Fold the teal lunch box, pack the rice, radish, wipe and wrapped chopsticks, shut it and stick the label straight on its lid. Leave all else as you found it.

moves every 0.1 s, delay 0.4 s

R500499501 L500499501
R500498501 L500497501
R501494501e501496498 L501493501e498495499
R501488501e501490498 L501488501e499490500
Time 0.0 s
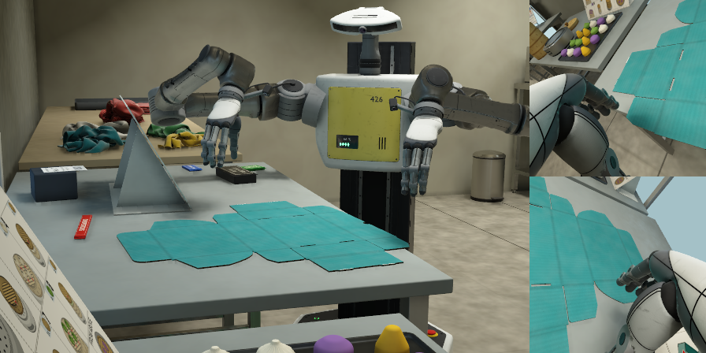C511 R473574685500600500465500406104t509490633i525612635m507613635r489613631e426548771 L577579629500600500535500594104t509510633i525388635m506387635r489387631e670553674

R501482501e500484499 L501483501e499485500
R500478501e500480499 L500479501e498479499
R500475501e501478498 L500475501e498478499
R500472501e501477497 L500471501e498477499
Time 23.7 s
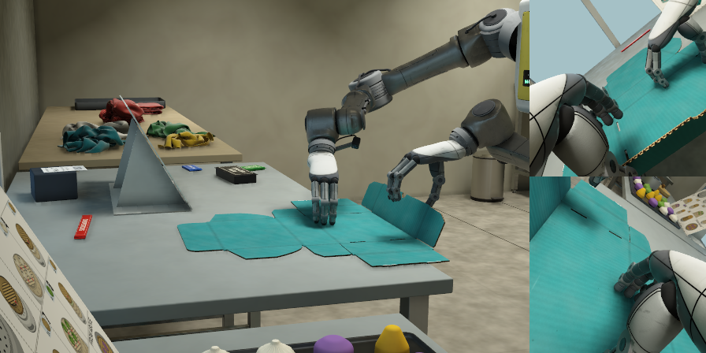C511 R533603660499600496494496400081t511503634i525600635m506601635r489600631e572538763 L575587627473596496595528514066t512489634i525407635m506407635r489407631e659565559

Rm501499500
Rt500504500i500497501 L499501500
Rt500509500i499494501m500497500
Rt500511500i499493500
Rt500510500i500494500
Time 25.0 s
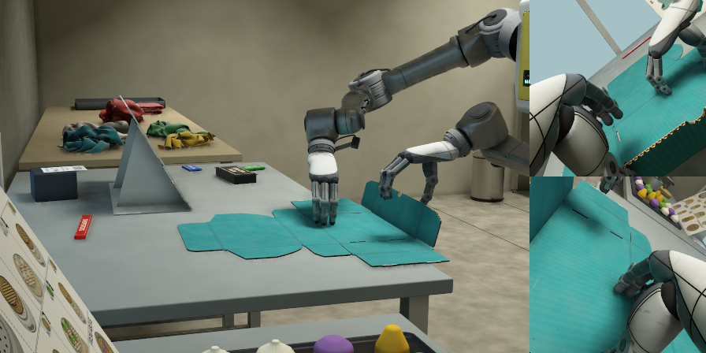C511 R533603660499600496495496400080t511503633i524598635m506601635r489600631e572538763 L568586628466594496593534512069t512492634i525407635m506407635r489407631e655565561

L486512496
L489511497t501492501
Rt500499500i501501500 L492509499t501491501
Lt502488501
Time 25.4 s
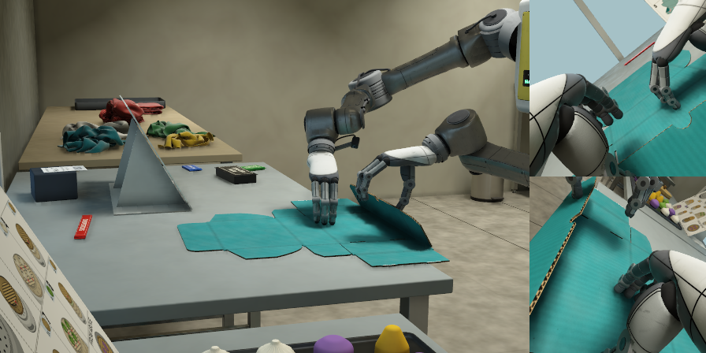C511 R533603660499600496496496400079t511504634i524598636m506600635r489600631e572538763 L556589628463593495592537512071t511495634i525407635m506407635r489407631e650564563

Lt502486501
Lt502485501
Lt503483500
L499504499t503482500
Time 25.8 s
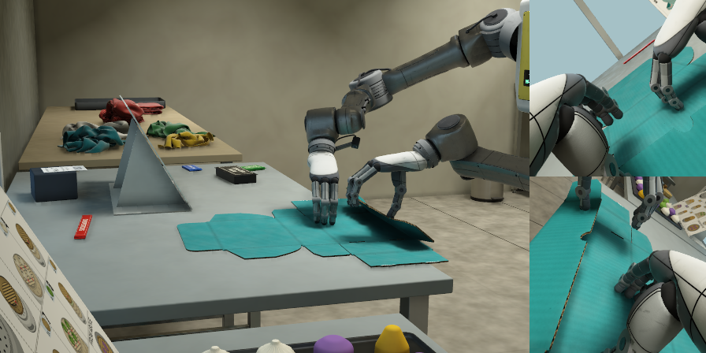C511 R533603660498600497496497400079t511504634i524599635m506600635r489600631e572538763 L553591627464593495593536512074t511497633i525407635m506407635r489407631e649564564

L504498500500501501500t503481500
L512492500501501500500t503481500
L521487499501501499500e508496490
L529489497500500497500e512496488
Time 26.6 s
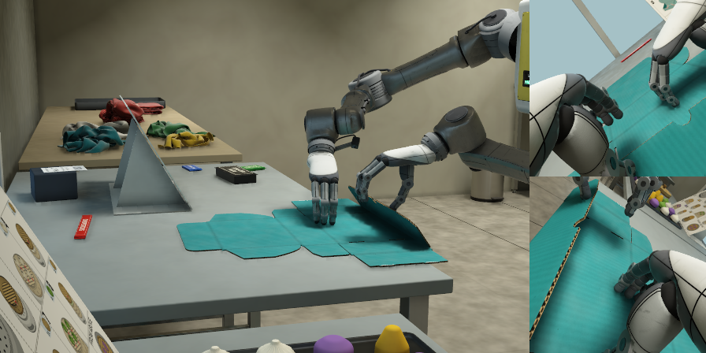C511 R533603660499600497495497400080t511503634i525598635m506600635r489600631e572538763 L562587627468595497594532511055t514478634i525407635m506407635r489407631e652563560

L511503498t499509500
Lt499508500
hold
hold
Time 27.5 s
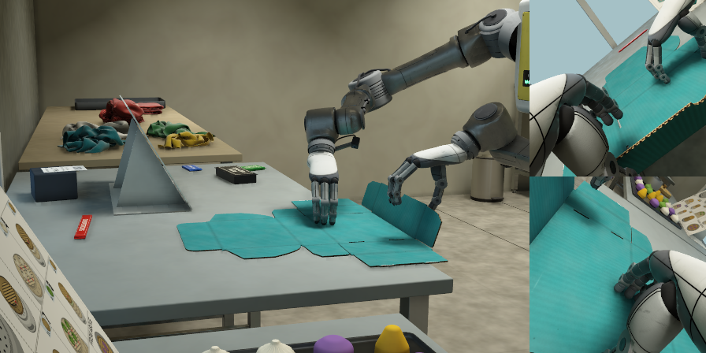C511 R533603660499600497495497400080t511503634i525598635m506600635r489600631e572538763 L575588624473596497596528511066t512490634i525407635m506407635r489407631e661563555

L500517473497505500500t500499500i500501500r500501500e517481481
L493511477499506501500m500501500r500501500
L484503483502506503500t500494500i500504500m500502500
L477497489506507505500t500500501i500501500
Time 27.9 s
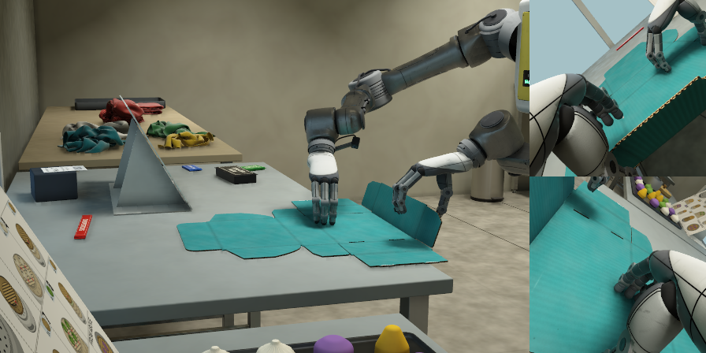C511 R533603660499600497495497400080t511503634i525598635m506600635r489600631e572538763 L578594615473596496596527504064t512488634i525408635m506408635r489410631e671557548

L474493496510507507500t500498500i500501500m500501500r500502500
L474492501512508508500t500503500m500501500r499500500
L476492508512510504500i500501500r500499500
L477494515510512498500r500499500
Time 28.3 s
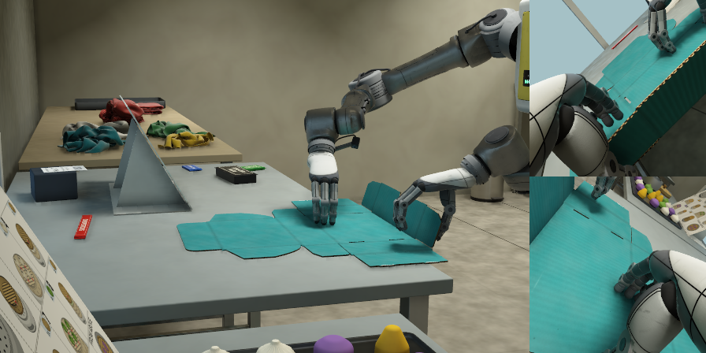C511 R533603660499600497495496400080t511503634i525598635m506600635r489600631e572538763 L573598607470595498595530496057t513484634i525411636m506410635r489411631e674551543

L479495521509513494500
L483495524508514492500t500498500
L489496525506515492500e459463494
L495497525504516492500t500497500e459459496
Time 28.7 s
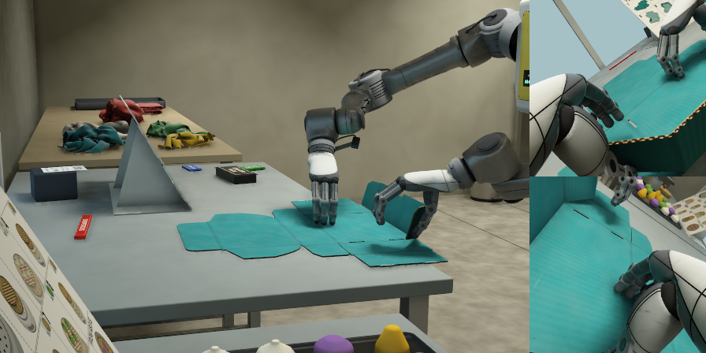C511 R533603660499600497495496400080t511503634i525598635m506600635r489600631e572538763 L563595609465592519592537488061t512489634i525411636m506411635r489411631e670548542

L500497525502516492500
L503498525501516492500
L506500524499517493500t500497500
L509501523497517494500
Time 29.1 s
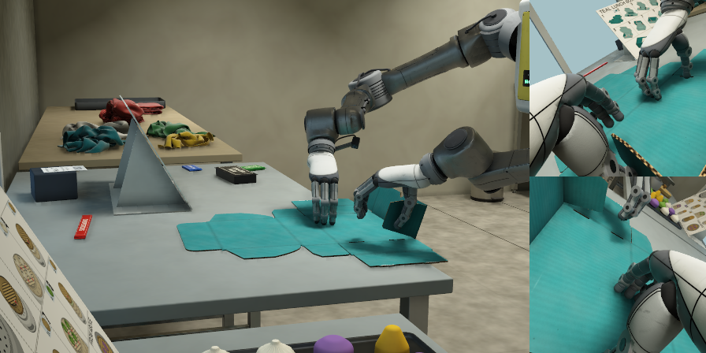C511 R533603660499600497495496400080t511503634i525598635m506600635r489600631e572538763 L557593620482592534591529471061t512489634i525412636m506411635r489411631e652534540

L512502519496514495500
L514503516496512496500
L515504515496512497500
L514504514497510498500
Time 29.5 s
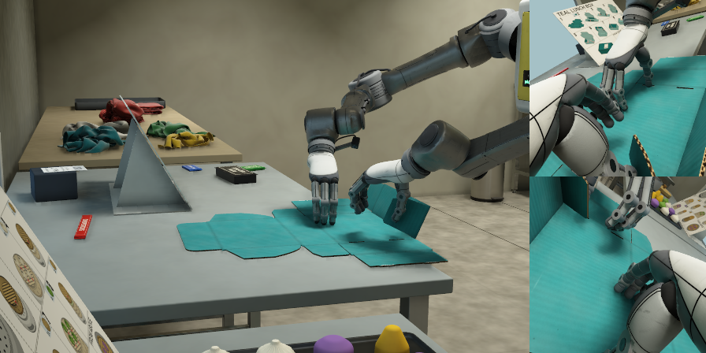C511 R533603660499600497495496400080t511503634i525598635m506600635r489600631e572538763 L560593630500593536584520449058t513486634i525412636m506411635r489411631e635515543

L508502509498506499500t500501500
hold
L499499500t500502499
L495497497499498500500t500503499i500499500m500499500r500499500
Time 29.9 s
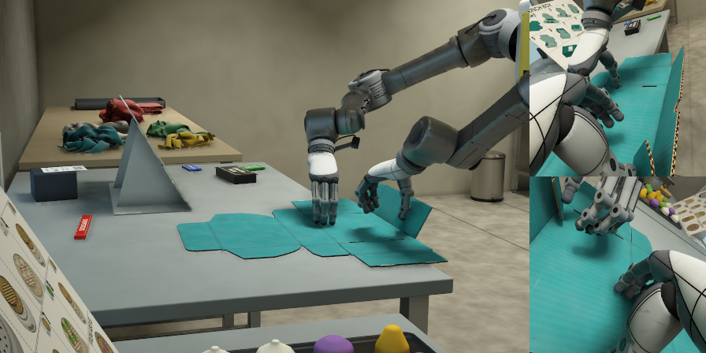C511 R533603660499600497495496400080t511503634i525598635m506600635r489600631e572538763 L566595637510595530573513433057t513485634i525412636m506411635r489411631e626505547

L485491490498493502500t499504500i500498500m500498500
L478485482496489504500i500499500m500499500
L481482474493487505500t499505500i500497500m500498500r500498500
L488481471491487505500t500501500i500498500
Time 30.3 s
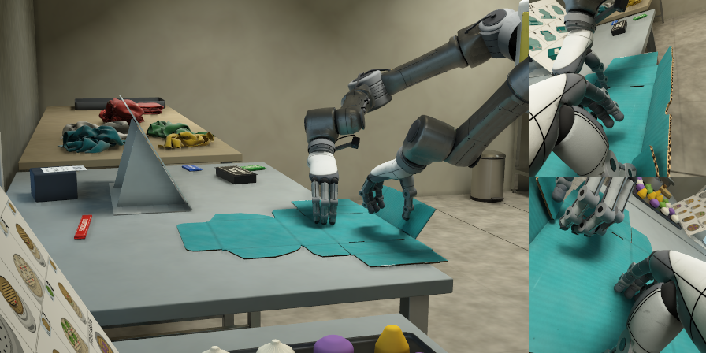C511 R533603660499600497495496400080t511503634i525598635m506600635r489600631e572538763 L567595638512595528571512431057t513485634i525412636m506411635r489411631e625503548

L494475475490486504500t500502500i500497500m500497500r500497500
L497472484490485502500t500500501m500498500e509487493
L496478505493485500500t500501500i500498500m500498500r500498500e493493504
L494490523495485498500
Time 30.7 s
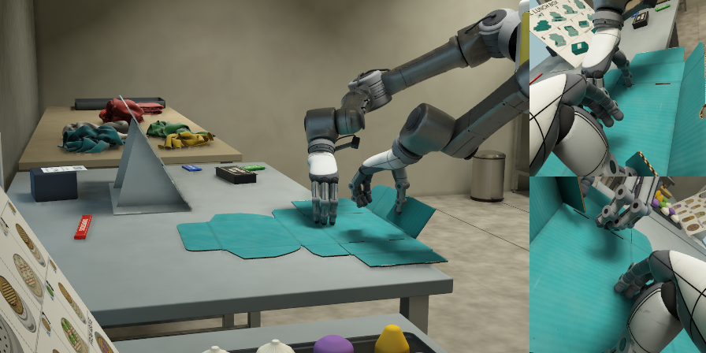C511 R533603660499600497495496400080t511503634i525599635m506600635r489600631e572538763 L560589631504597524580511440063t512490634i525410636m506410635r489410631e630504545

L494512526496488498500
L496529520498493499500
L499538510499497499500
L500538503e498529508
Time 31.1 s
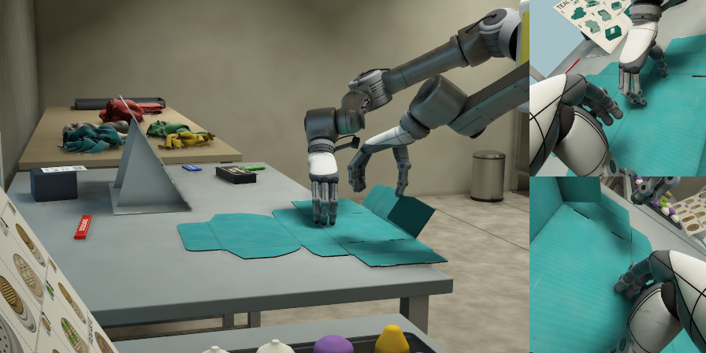C511 R533603660499600497495496400080t511503634i525598635m506600635r489600631e572538763 L557579624497599511591508458068t512491634i525407636m506407635r489407631e633501542

L500534501e501525506
L500530501e502523505
L500523501e502518504
L500517501e502514503
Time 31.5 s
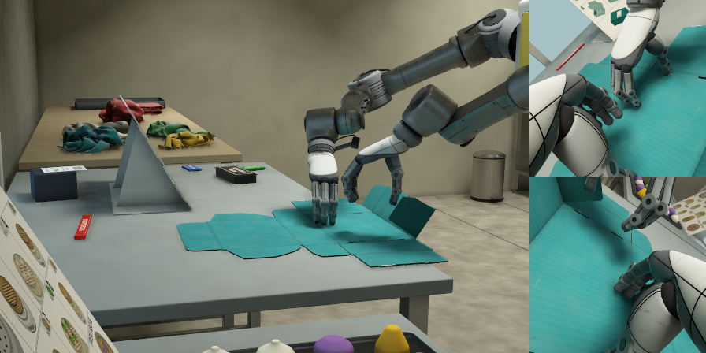C511 R533603660499600497495497400080t511503634i525599635m506600635r489600631e572538763 L556591632499600507595503470069t512492634i525407636m506407635r489406631e626516549

L500512500e502510502
L501511500e502509502
L501512500e503510501
Lt500499501e504511501
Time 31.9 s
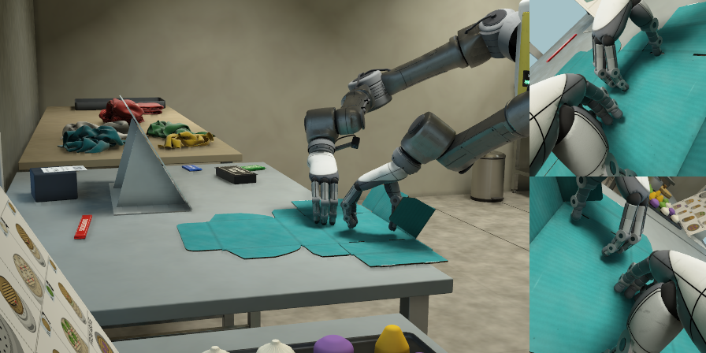C511 R533603660499600497495496400080t511503634i525599635m506600635r489600631e572538763 L556602632498600507595504470069t512492634i525407636m506407635r489406631e627523551

hold
hold
R503504503 Lt500498501
R503495504501500498500 Lm500499501
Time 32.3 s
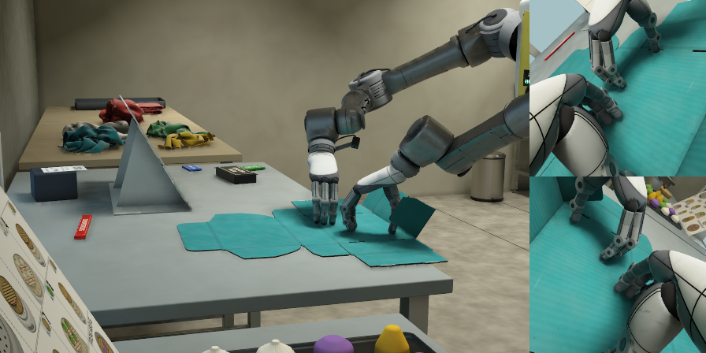C511 R533603660499600497495497400080t511503634i525599635m506600635r489600631e572538763 L555603632499600506595502469070t512493633i525407636m506407635r489406631e626522552

R505485508501503499500t500498500i500501500m501499500
R508478512500507500500t500500499i500498500m500499500r500498500
R512478518500511500500t500502500i500498500 Lt501496501m500497501
R513481522501514499500t500508500i500495500m500498500r500495500 Lm500497501
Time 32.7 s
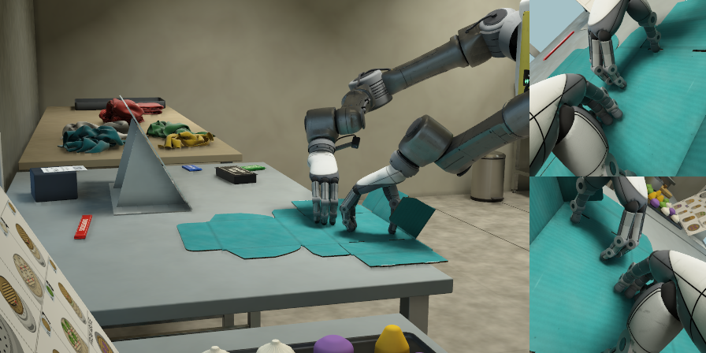C511 R534603661499600497495497400079t511504634i525599635m506601635r489600631e572537764 L555603632500600506595502469070t511493634i525407636m506408635r489406631e626522552

R514483524501515499500t500502500i500498500m500497500r500497500 Lt501496501m500497501
R514483524501515499500t500503500i500498500m500499500r500496500
R513482523501515499500t500512500i500492500m500495500r500497500 Lm500497501
R514483523501515499500t500503500i500497500m500497500r500497500 Lt501496501
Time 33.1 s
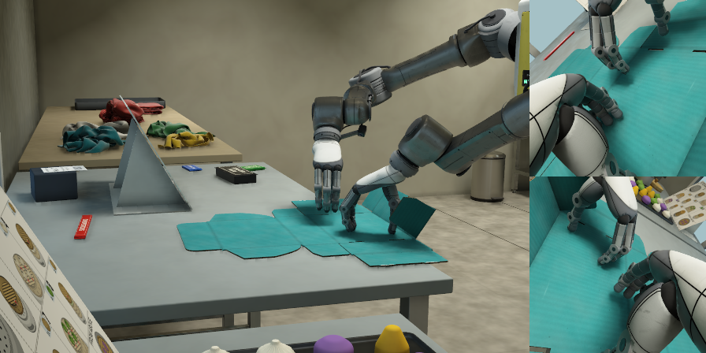C511 R538594667499600498483498402077t511505634i525598635m506599635r489599631e575535775 L555603632500600506595502469070t511493634i525407636m506407635r489406631e626522552

R516486522501516499500t500501500i500497500m500495500r500496500 Lt500497500i500502500m500499501
R520490520502516498500t500499500i500499500m500499500 L502512499t500493500i500504500m500501500
R527497517503516496500t500499500i500499500m500496500 Lt500490499i500505500m500502500
R532502514503517494500 Lt500491500
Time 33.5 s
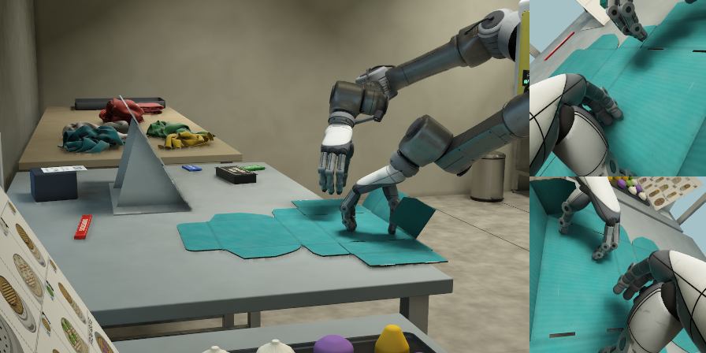C511 R543586677500600499460499408063t513514634i525591635m506595635r489594631e582535786 L555603632500600506595502469069t511493634i525407636m506407635r489406631e626522552

R536506513503517493500 Lt500492500i499500500m500501501
R536508512503517494500 Lt500493500i500498500
R529512509502516499500 Lt500495500i500497500m500500501
R521516506501514504500
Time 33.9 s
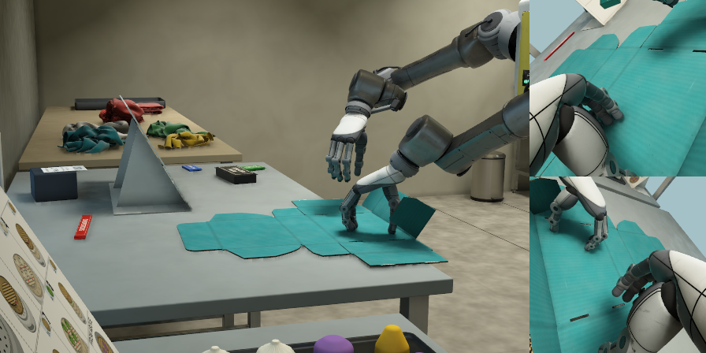C511 R552583685502600500442502419062t512513634i525590635m506592635r489591631e587537791 L555603632500600506595502469068t511493634i525410636m506407634r489406631e626522552

R512519504499512509500 Lt500496501i500498500
R504521502498510514500t500501500i500499500m500499500r500499500 Lt500497501
R496520499497509516500t500504500i500497500
R490518496496509516500t500501500i500499500m500499500r500499500e523527493 Lm500499501
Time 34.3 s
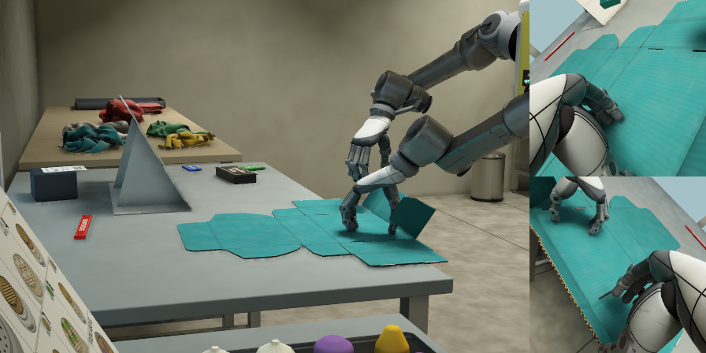C511 R566586691509600501423508437062t512512634i525590635m506590635r489590631e594545794 L555603632499600506595502469068t511493633i524410636m506407635r489406631e626522552

R483515496496507514500t500503500i500498500m500499500 Li500499500
R478511496497503512500t500499500i500501500
R474503496495499508500i500501500
R472498495492495505500i500501500
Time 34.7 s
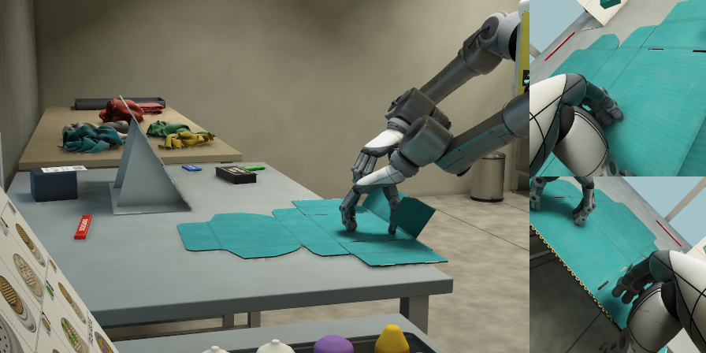C511 R567595692488599497413487452059t513514634i525588635m506589635r489590631e608561792 L555603632499600506595502469069t511493634i525408636m506408635r489406631e626522552

R473495493488493504500
R476493489486491503500e499492509
R480492483487489499500e489488504
R484493476490488494500t500503500e478484497
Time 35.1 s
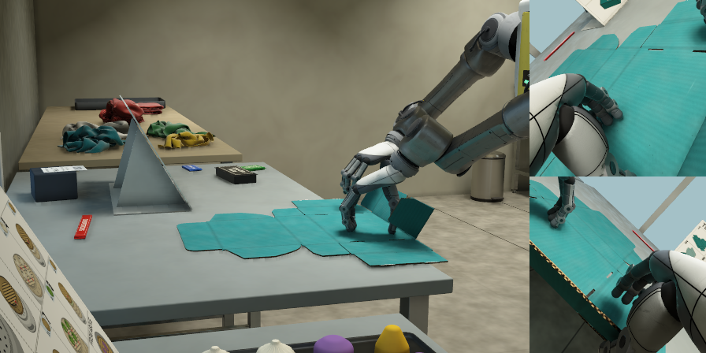C511 R556597690473596490415471457059t512513634i525589635m506588635r489589631e610562792 L555603632499600506595502469070t511493634i525407636m506408635r489406631e626522552

R489495472494486491500
R494496471496485489500
R500496472498484489500t501504500
R506496474500483490500
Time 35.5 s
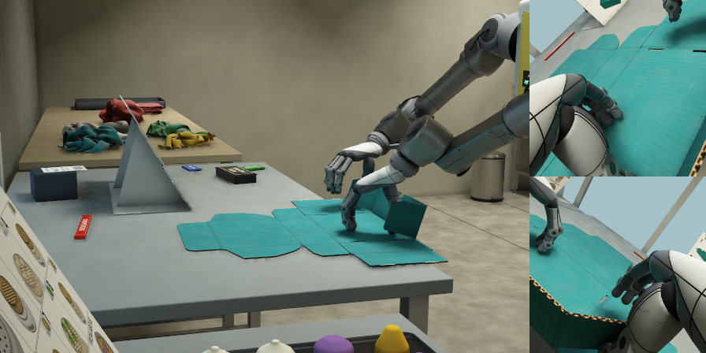C511 R547595683476592469421463451061t512511634i525589635m506588635r489589631e606557794 L555603632499600506595502469070t511493634i525407636m506408635r489406631e626522552

R511497476501483492500
R515498477502482493500
R517500480504482494500 Lt500496500i500501500
R519502484505483495500
